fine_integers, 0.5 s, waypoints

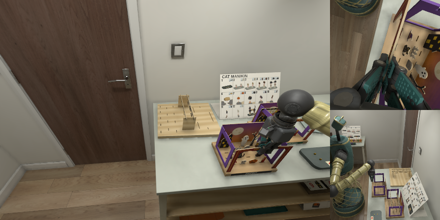R 438 -477 175, -1 0 -100, 100 -8 0, 1. Base. Camera 135 -15 671, 78 -13 -61, -16 -99 0
43835,-47684,17531,-23084,-21309,111,146,0,0,0

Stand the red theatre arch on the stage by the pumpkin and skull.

43813,-47738,17705,-23104,-21275,85,1300,3,0,3
